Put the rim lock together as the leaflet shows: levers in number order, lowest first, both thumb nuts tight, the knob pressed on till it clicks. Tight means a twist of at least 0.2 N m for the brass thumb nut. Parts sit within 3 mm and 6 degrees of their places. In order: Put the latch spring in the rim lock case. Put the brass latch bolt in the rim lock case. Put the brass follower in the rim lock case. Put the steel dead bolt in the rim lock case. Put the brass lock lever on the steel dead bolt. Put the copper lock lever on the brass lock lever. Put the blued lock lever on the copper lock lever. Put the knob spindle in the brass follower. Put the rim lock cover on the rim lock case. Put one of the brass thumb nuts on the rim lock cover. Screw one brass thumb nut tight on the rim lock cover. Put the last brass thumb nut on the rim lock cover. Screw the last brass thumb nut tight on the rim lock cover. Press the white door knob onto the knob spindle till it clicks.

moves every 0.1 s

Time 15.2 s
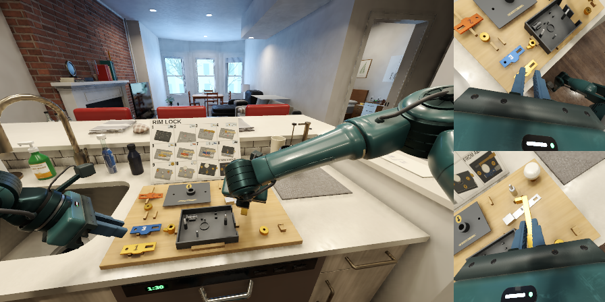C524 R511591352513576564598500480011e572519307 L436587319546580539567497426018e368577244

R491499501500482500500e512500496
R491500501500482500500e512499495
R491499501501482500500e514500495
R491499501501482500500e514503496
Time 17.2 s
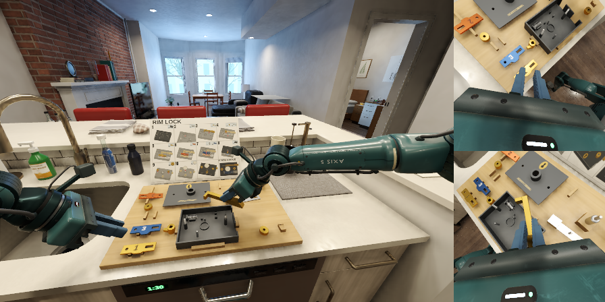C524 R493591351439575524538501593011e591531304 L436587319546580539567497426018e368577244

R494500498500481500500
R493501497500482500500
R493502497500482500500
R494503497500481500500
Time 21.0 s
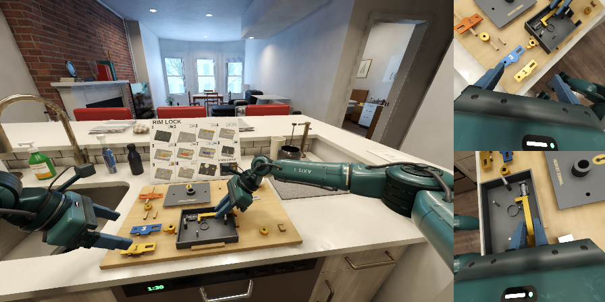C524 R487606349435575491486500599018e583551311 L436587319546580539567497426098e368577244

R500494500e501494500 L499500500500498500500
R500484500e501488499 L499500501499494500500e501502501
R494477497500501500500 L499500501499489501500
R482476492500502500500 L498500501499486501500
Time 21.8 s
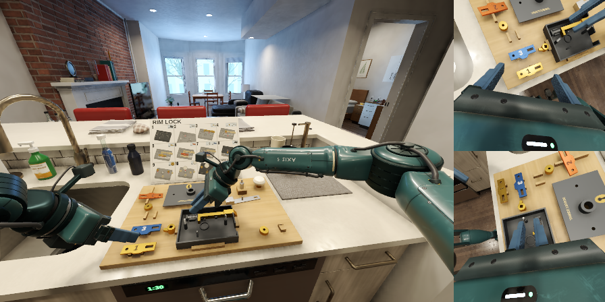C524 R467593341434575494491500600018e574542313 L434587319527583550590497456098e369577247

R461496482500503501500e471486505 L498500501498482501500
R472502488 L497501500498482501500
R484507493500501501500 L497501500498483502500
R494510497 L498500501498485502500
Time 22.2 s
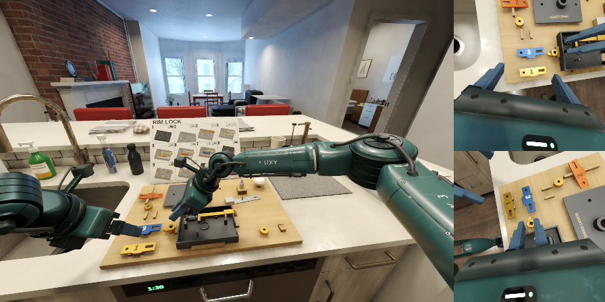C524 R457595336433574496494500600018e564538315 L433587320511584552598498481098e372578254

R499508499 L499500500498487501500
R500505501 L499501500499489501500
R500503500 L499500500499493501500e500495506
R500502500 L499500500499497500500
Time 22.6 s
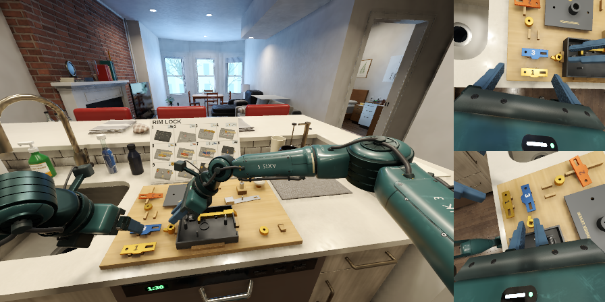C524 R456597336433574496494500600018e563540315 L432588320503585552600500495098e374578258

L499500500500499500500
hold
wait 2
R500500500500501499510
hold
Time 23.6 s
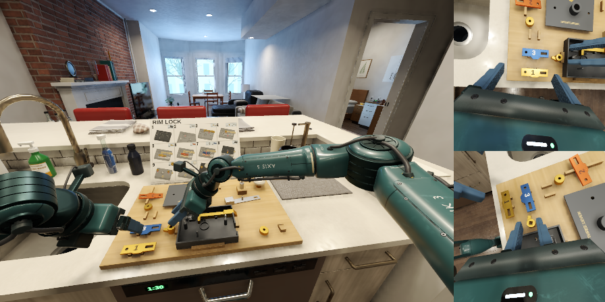C524 R456598336433574496495500600028e563539315 L432588320503585552600499495098e373577258

R493514500501500500500
R493516500
R495514500
R497511500
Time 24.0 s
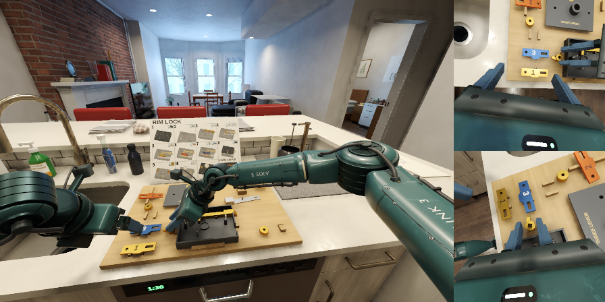C524 R453604336433574497495500600028e560543316 L432588320503585552600499495098e373577258

R498508500
hold
hold
hold
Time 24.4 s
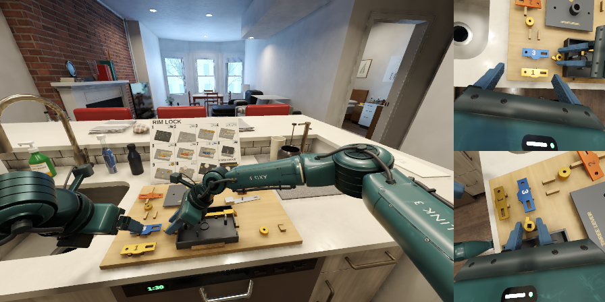C524 R453606336433574497495499600028e559544316 L432588320503585552600499495098e373577258

R500500500500500499472
hold
hold
hold
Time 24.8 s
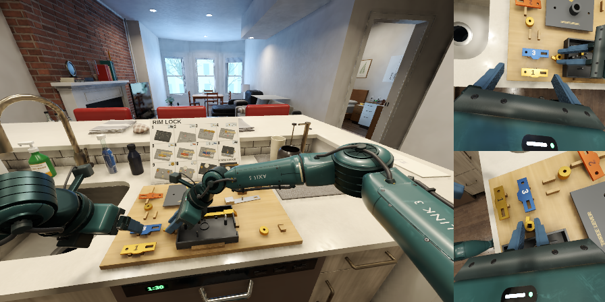C524 R453606336434575497495499600021e559544316 L432588320503585552600499495098e373577258

R500494500
R500483500
R501475500500503501500
R504473501500507501500
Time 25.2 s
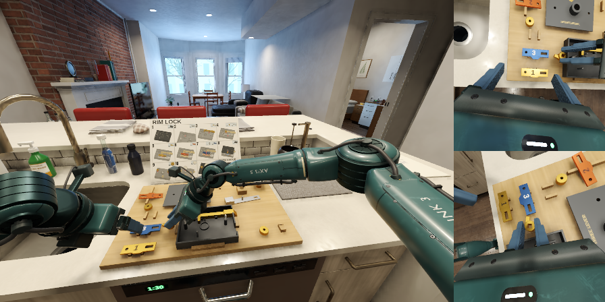C524 R453600336434575498496500600021e560540316 L432588320503585552600499495098e373577258

R507476502500512500500
R509482503500515500500
R511488503500517500500e500460488
R511492503500518500500
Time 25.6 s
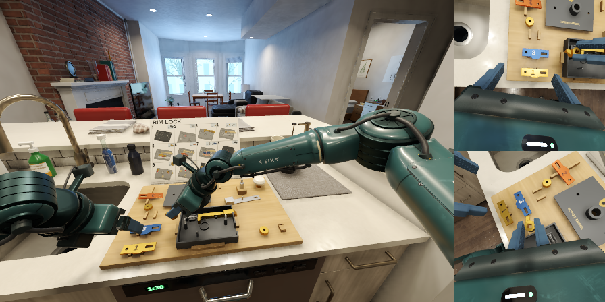C524 R457592337435575512518500598021e561525312 L432588320503585552600499495098e373577258

R511494503500518500500
R511497503500517500500e487464483
R512498503500518500500e491474486
R513499502500518501500e498487492
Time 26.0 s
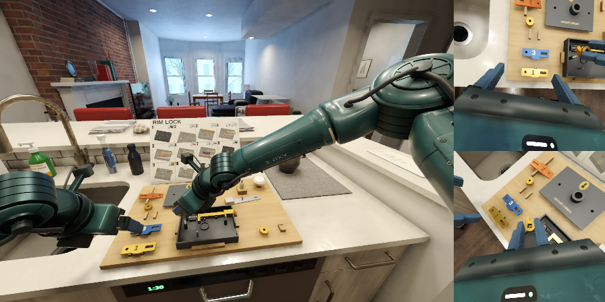C524 R462591338440575529543499590021e557509305 L432588320503585552600499495098e373577258

R512499502500518501500e504498498
R512499503500519501500e505503501
R512500503500519501500
R513500503500518500500
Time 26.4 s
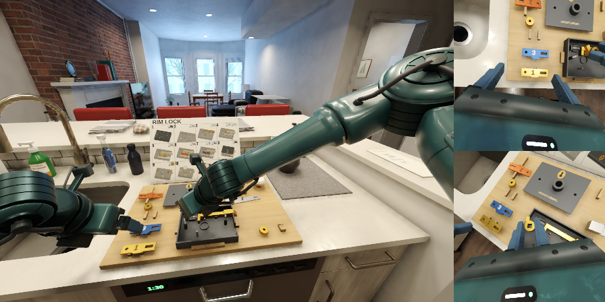C524 R468590339450574544566499575021e559509305 L432587320503585552600499495098e373577258

R513501502500518500500
R513502502500518501500
R513504502500517501500e494500501
R513507502500517500500e491500501
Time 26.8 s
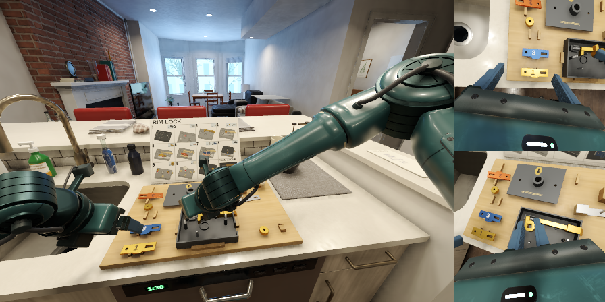C524 R473591340463574556583500555021e558510305 L432588320503585552600499495098e373577258

R511511501500515500500e490504503
R508515500499511500500e491508505
R506515500500507500500e493508505
R503513500500503500500e495507504
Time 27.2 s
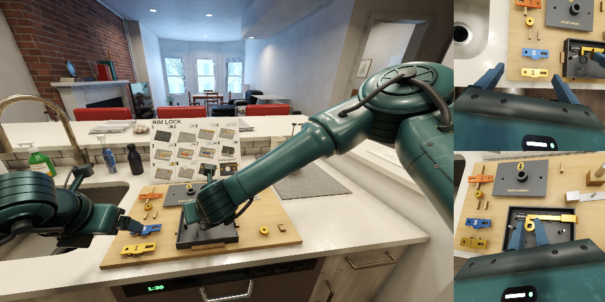C524 R477596340473574561591500541021e554513307 L432588320503585552600499495098e373577258

R500509500
R499505500
R500503500
hold
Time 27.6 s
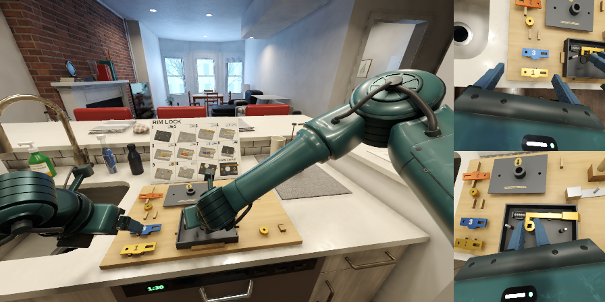C524 R477600340474574561592500539021e553515308 L432588320503585552600499495098e373577258

hold
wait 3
R501503500499501500500
R502507500499501499500
R502509500499501499500
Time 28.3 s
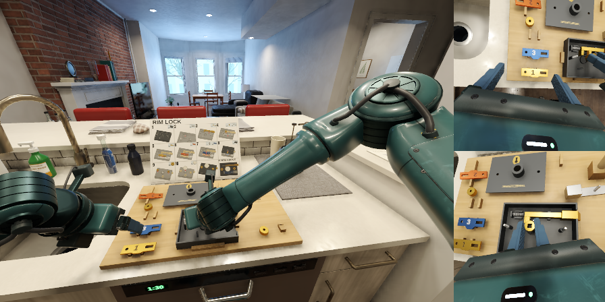C524 R478601340475575561592500538021e553516309 L432588320503585552600499495098e373577258

R501510499
R501510499
R500508500
R500505500
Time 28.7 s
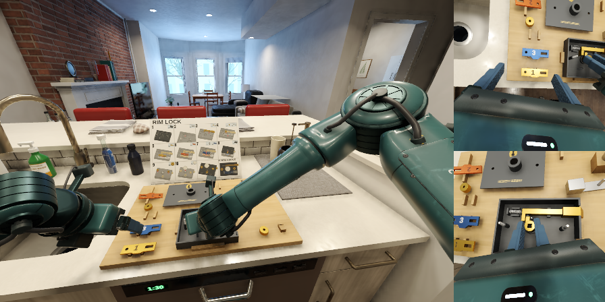C524 R478605340475576561593500538021e552518310 L432588320503585552600499495098e373577258

hold
hold
R500501500500500500525
hold
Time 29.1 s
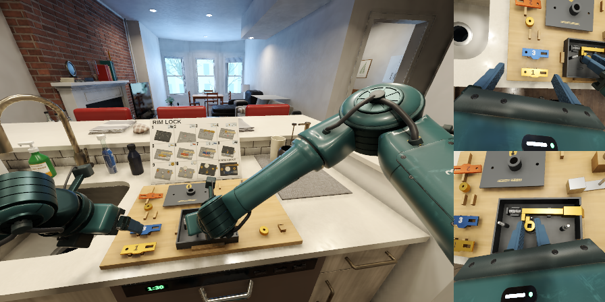C524 R478606340475575561593500538022e552519310 L432588320503585552600499495098e373577258

hold
hold
hold
hold
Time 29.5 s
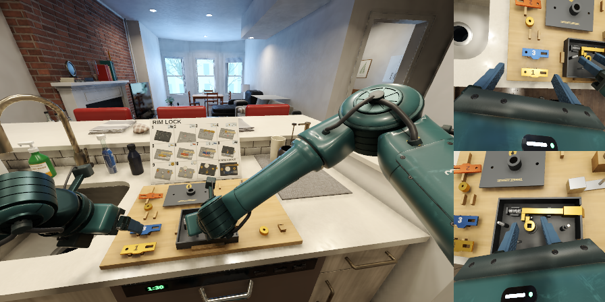C524 R478606340475575561593500538046e552519310 L432588320503585552600499495098e373577258

R500494500
R500484500e503487494
R505478505499501500500e508483491
R513478514496502499500e515484491
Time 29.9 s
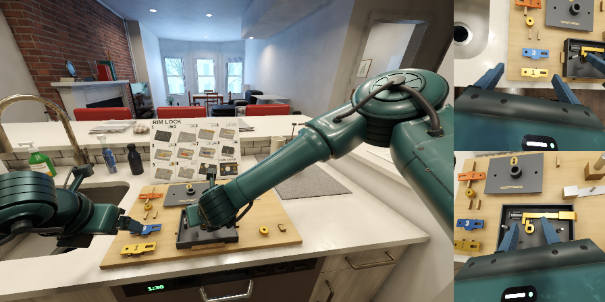C524 R479600341476576561593500537046e554514308 L432588320503585552600499495098e373577258

R521484525494503498500e520489493
R529491533492505497500e522498497
R532496536491506497500e527512503
R531498535492506497500e524516505
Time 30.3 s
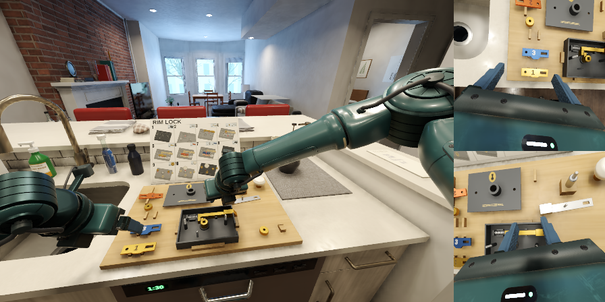C524 R492595356483584552595500530046e564514307 L432588320503585552600499495098e373577258

R527502529493504497500e515512503
R519506520495503498500
R510509512
R504510505
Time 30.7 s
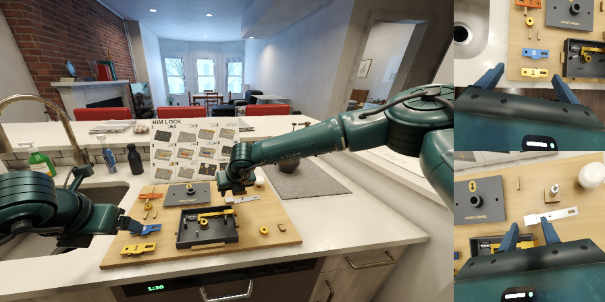C524 R499598364487587547596500526046e568519308 L432588320503585552600499495098e373577258

R501508502
R500505500
R500503500
hold
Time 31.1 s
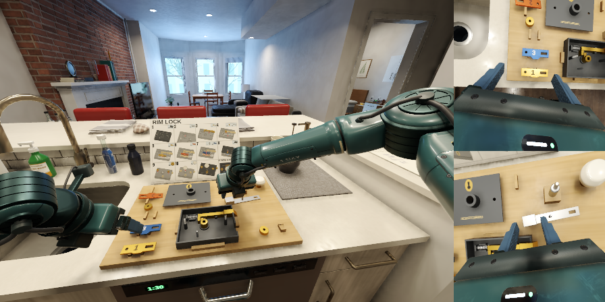C524 R499600364487587548596500526046e568520309 L432588320503585552600499495098e373577258

hold
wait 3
R499506503499500500500
R497512506
R497515507
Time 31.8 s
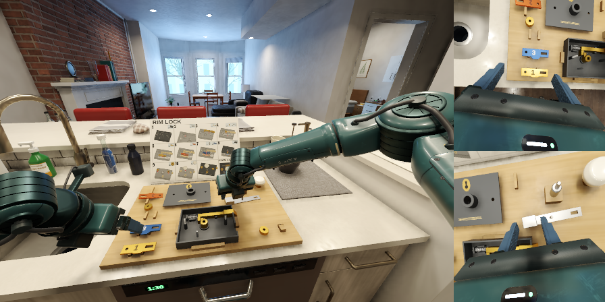C524 R498603365487587547596500526046e566522310 L432588320503585552600499495098e373577258

R498515507e497514506
R499513505e500514505
R500510503e501513504
R499505501
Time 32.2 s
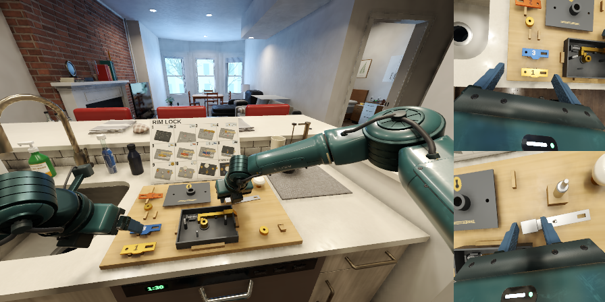C524 R498608367487587547596500526046e566527312 L432588320503585552600499495098e373577258

hold
hold
hold
R501501500500500500460
R500500500500500500460
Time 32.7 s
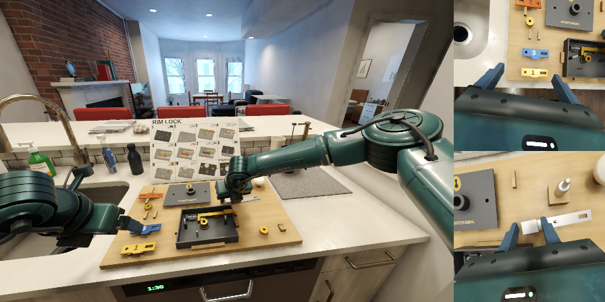C524 R497608368487587547596500526044e566528312 L432587320503585552600499495098e373577258

R500500500500500500460
R500500500500500500465
hold
hold
R500494500
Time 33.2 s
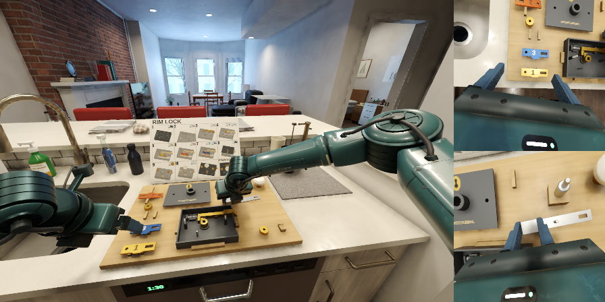C524 R497608368487587547596500526031e566528312 L432587320503585552600499495098e373577258

R500483500
R500471500
R500466500
R499469498500497500500
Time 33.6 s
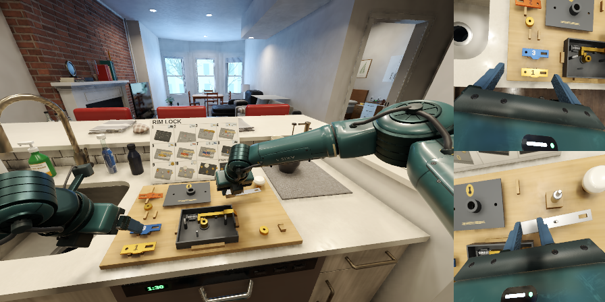C524 R497598368487587547596500526031e568523310 L432587320503585552600499495098e373577258

R499476496500491500500
R499485495500486500500
R498492494500483500500
R498496493500481500500
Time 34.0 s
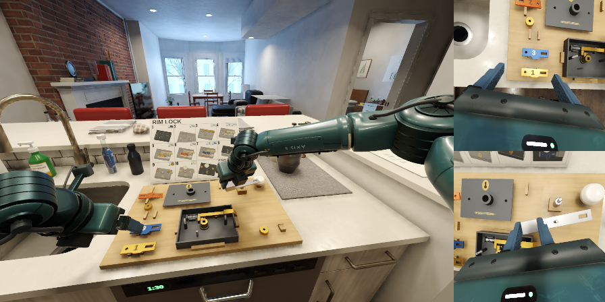C524 R497591366478587544590500544031e573522308 L432587320503585552600499495098e373577258

R498497492500481500500
R499498493500481500500
R498499493500481500500e511505498
R499500492500481500500
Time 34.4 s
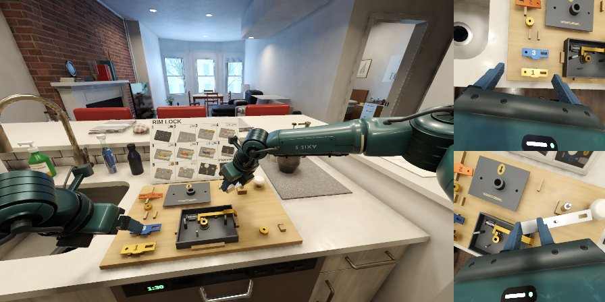C524 R496590362466587535573501568031e579525307 L432587320503585552600499495098e373577258

R499500492500481500500
R499500492500481500500
R499500492500482500500
R499499492500482500500
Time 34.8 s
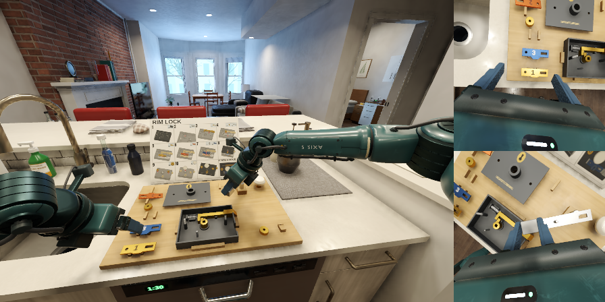C524 R495590359457587525551501586031e583530307 L432588320503585552600499495098e373577258

R499499492500481500500
R499500492501481500500
R500500491501481500500
R500500491500481500500
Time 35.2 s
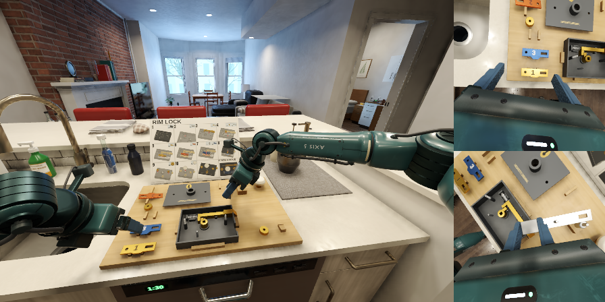C524 R495590355452587512525500597031e585535308 L432588320503585552600499495098e373577258

R500499492500481500500
R500500492500481500500
R500500492500482500500
R500500491500482500500
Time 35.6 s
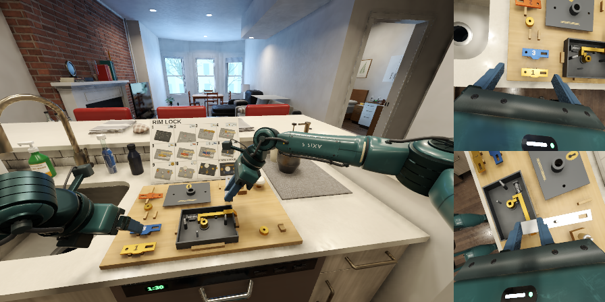C524 R495590352450587498497501600031e584539309 L432588320503585552600499495098e373577258

R500499491500481500500
R501500491500481500500
R501500491500481500500
R501500492500481500500
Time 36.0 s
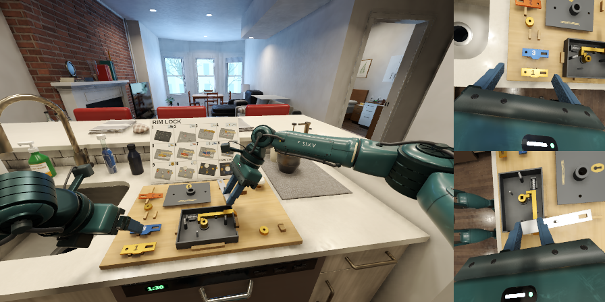C524 R495590348452587485472501596031e581541311 L432588320503585552600499495098e373577258

R501499492500482500500
R501499491500482500500e490500504
R502500492500481500500e489500504
R501499492500481500500e488501504
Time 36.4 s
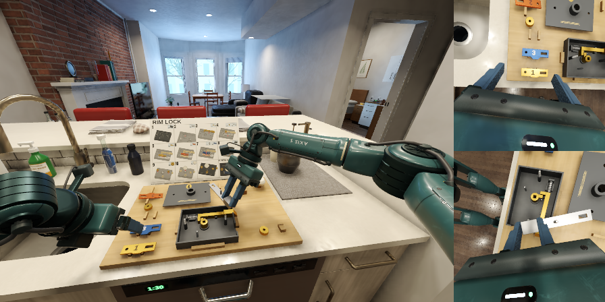C524 R496590345458587472446501584031e577542312 L432588320503585552600499495098e373577258

R502500492500482500500e489502504
R502499492500482500500e488500504
R502499492500481500500
R502499493500481500500
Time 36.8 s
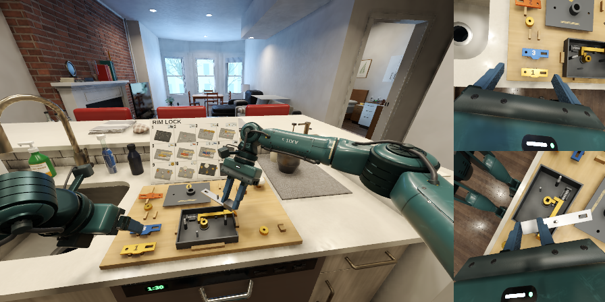C524 R497590341469586460422501562031e572543314 L432588320503585552600499495098e373577258

R502500493500482500500
R502500493500482500500
R502500493500481500500
R502500493500481500500
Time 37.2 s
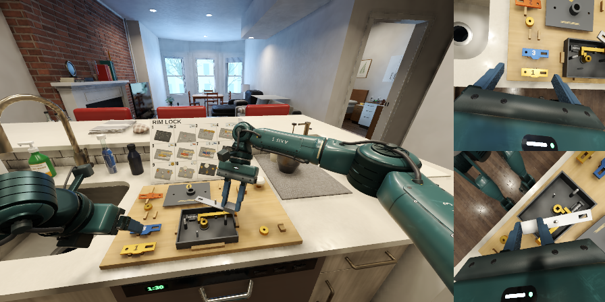C524 R498590338482586453407501538031e566543315 L432588320503585552600499495098e373577258

R502500493499481500500
R503500493499481500500
R503501493500482500500
R503503494500482500500
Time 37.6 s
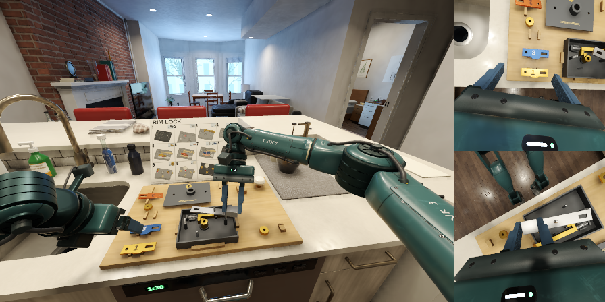C524 R499590335496586449400501510031e561544316 L432588320503585552600499495098e373577258

R502506494500482500500
R502511495500485500500
R501516497500490500500
R501518499500495500500
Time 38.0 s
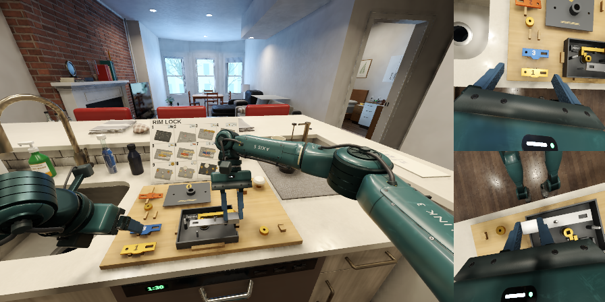C524 R500595332507586450401501488031e558546317 L432588320503585552600499495098e373577258

R500515500e499503500
R500510500
R500505500
hold
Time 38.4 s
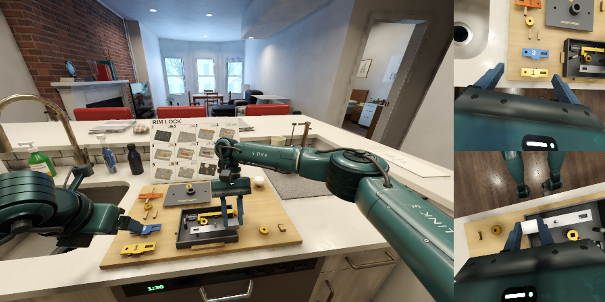C524 R500600332508586450401501486031e557547317 L432587320503585552600499495098e373577258

R500500500
hold
hold
hold
R500500500
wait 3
R499503501500500501500
R498507501500500502500
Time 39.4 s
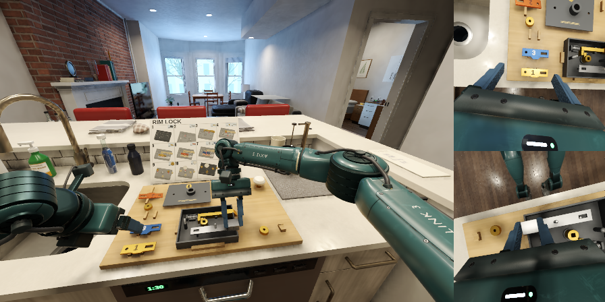C524 R500601332507586450401500486031e557548317 L432587320503585552600499495098e373577258

R498509501
R498513501
R498517501
R499520500 L500501501
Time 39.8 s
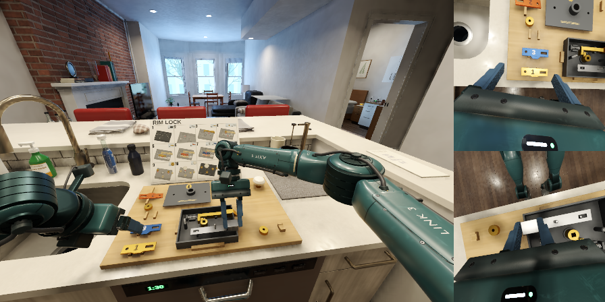C524 R500602333507585449401500486032e556549317 L432587320503585552600499495098e373577259

hold
R500508499
hold
hold
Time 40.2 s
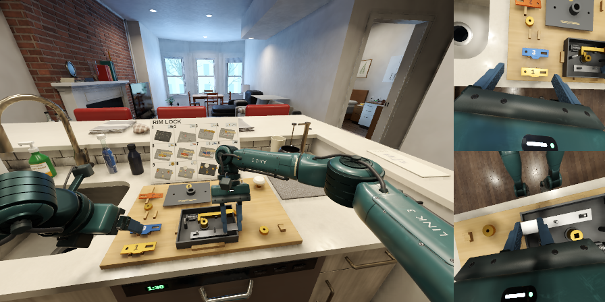C524 R499606333506587450401499487031e557550317 L432587320503585552600499495098e373577259

R500495500
R500488500
R500483499
R500487499
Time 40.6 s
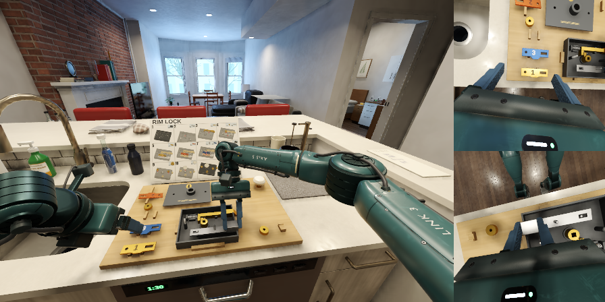C524 R499602333506586450401499486031e557548317 L432587320503585552600499495098e373577258

R500492499
R500495500
hold
hold
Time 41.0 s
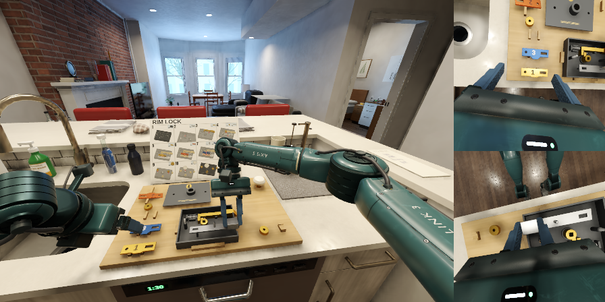C524 R499600333506586450401499486031e557547317 L432587320503585552600499495098e373577258

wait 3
R500503501
R500506501501500500500
R500507501
R500507500
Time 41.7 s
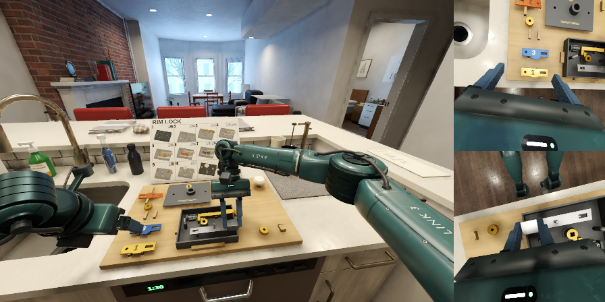C524 R499602333506587451401500486031e557548317 L432587320503585552600499495098e373577258

R500508500
R500508500
R500507500
R500507500
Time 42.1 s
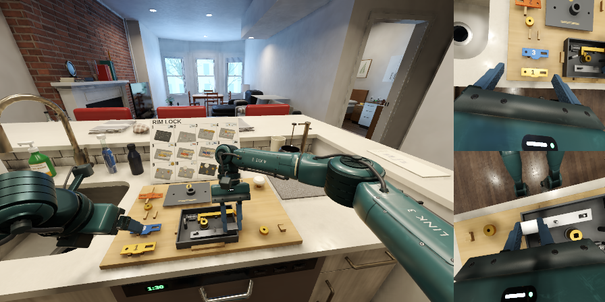C524 R499606333506587451401499486031e557550317 L432587320503585552600499495098e373577258

hold
hold
hold
R500501500500500500510
